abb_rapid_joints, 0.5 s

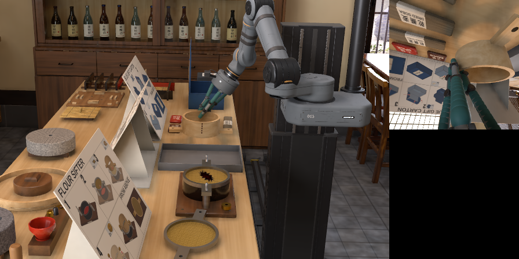R joints 59 102 40 119 69 38 -32, -170 -408 94, -1 -56 -83, 51 71 -49, 13. Torso joints 768. Base. Camera 1997 -396 772, -95 -2 -32, -2 100 2
MoveAbsJ [58.6,102.2,39.8,119.4,68.6,37.8,-32.0], vmax, fine, tool0;
g_MoveTo 13.2;
Set_torso [768.0];
Set_base [0.0,0.0,0.0];

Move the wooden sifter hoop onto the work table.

MoveAbsJ [55.2,104.6,45.3,116.9,75.2,35.9,-35.2], vmax, fine, tool0;
g_MoveTo 0.4;
